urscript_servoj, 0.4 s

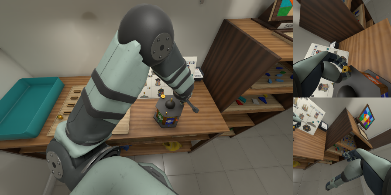R joints 169 53 58 123 79 -21 -25, 404 -253 422, 1 0 -100, 100 0 1, 81, tips 13 -10 103, 18 89 104, 3 90 105, -11 90 102. L joints 141 -11 22 111 17 7 9, 523 61 179, 2 7 -100, -99 14 -1, 17, tips 14 -23 104, 20 -52 105, 5 -53 105, -8 -36 47. Torso joints 739. Base. Head 33 53. Camera 116 39 684, 51 33 -80, 55 -84 0
servoj([2.9513, 0.9228, 1.0082, 2.1513, 1.3786, -0.3691, -0.4283]) # right
rq_move(0) # right
set_thumb([0.013, -0.010, 0.103]) # right
set_index([0.018, 0.089, 0.104]) # right
set_middle([0.003, 0.090, 0.105]) # right
set_ring([-0.011, 0.090, 0.102]) # right
servoj([2.4615, -0.1940, 0.3805, 1.9379, 0.2966, 0.1292, 0.1639]) # left
rq_move(201) # left
set_thumb([0.014, -0.023, 0.104]) # left
set_index([0.020, -0.052, 0.105]) # left
set_middle([0.005, -0.053, 0.105]) # left
set_ring([-0.008, -0.036, 0.047]) # left
set_torso([0.739])
set_base([0.000, 0.000, 0.0000])
set_head([0.5779, 0.9198])

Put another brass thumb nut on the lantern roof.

servoj([2.4461, -0.1985, 0.3777, 1.9352, 0.2973, 0.1406, 0.1663]) # left
rq_move(247) # left
set_thumb([0.013, -0.038, 0.100]) # left
set_index([0.019, -0.047, 0.104]) # left
set_middle([0.004, -0.043, 0.100]) # left
set_ring([-0.008, -0.036, 0.046]) # left
set_base([0.000, 0.000, -0.0004])
